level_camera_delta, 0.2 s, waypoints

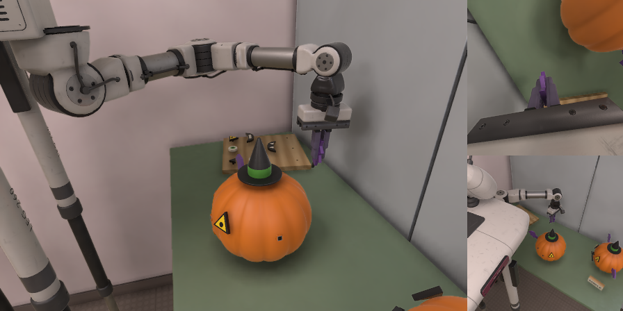R 192 325 623, -4 100 2, -99 -4 -10, 7. Base. Camera 476, -3 46 89, 100 6 0

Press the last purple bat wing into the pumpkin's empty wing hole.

R494484408528497504493 B500500500
